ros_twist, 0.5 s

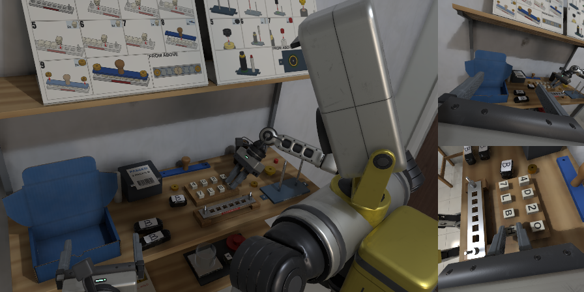R 512 -186 44, 13 62 -78, 98 -21 0, 23. L 326 359 262, 89 -44 -7, -45 -89 -4, 110. Base. Camera -123 526 774, 60 -60 -52, -66 -75 9

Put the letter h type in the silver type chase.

right_twist: {linear: {x: -0.005, y: 0.007, z: 0.068}, angular: {x: 0.00, y: 0.00, z: 0.00}}
right_gripper: {position: 0.000}
left_twist: {linear: {x: 0.000, y: 0.000, z: 0.000}, angular: {x: 0.00, y: 0.00, z: 0.00}}
left_gripper: {position: 0.110}
cmd_vel: {linear: {x: 0.000, y: 0.000}, angular: {z: 0.000}}
